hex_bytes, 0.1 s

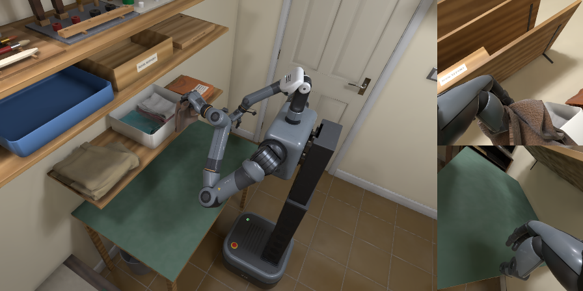R 187 1269 1445, -1 100 1, -90 0 -44, 36, tips 17 21 124, 26 73 125, 6 73 124, -15 73 121. L -98 799 1087, -59 60 54, 44 80 -40, 5, tips 11 -26 123, 23 -46 124, 6 -49 126, -13 -48 121. Base. Camera 1365, 5 71 70, 100 -7 0

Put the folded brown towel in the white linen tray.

8008008008008008009FA8008008008008008008008008008008008007817B37E681B7DF7EAFFF800800800800800800800800800800800800800800800
